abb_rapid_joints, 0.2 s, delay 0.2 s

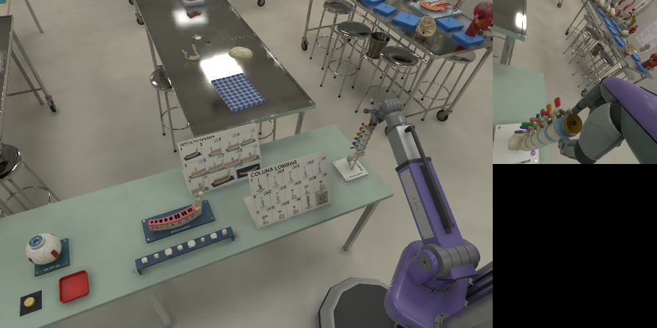R joints 44 110 129 -16 -77 25, 509 -501 359, -1 0 -100, 33 -94 -1, 20, tips 15 21 122, 16 76 123, 6 35 82, -9 30 75, -17 30 64. Torso joints 606. Base. Camera 402 798 1390, 34 -55 -76, -83 -56 3
MoveAbsJ [44.4,109.6,128.9,-16.2,-76.6,25.3], vmax, fine, tool0;
g_MoveTo 19.8;
Set_thumb [14.7,20.7,122.2];
Set_index [15.7,76.2,123.1];
Set_middle [6.5,34.8,82.1];
Set_ring [-8.8,30.4,74.8];
Set_little [-17.1,30.3,64.2];
Set_torso [606.4];
Set_base [0.0,0.0,0.0];

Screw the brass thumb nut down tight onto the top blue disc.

MoveAbsJ [53.7,109.1,145.3,19.5,-77.6,-31.9], vmax, fine, tool0;
g_MoveTo 20.2;
Set_thumb [14.8,21.8,122.2];
Set_index [15.0,72.6,123.1];
Set_middle [6.1,36.4,86.5];
Set_ring [-8.6,31.1,77.8];
Set_little [-17.3,32.4,69.9];
Set_base [-0.1,-0.1,0.0];
